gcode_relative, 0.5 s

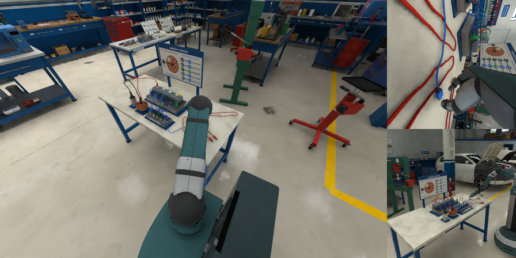R 291 -656 842, -31 -64 -70, 90 -43 0, 15, tips 15 26 124, 15 68 125, 6 44 74. Base. Head -61 46. Camera -20 101 1626, 34 -60 -72, -87 -49 0

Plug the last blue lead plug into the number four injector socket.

G91 G1 X-2.0 Y-7.8 Z-26.1 A-0.4 B0.2 C0.0 S14.9
